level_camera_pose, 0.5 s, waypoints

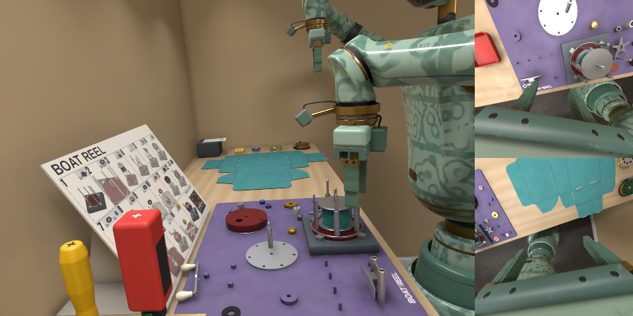R 276 -12 1112, 0 100 0, 19 0 98, 110. L 185 206 507, -1 100 1, 51 -1 86, 59. Base. Camera 358, -2 24 97, 100 10 0
R569497528500600500519500598110 L546551377499600501551499586059 B500500500

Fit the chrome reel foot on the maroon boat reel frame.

L547567358500600500510500600059
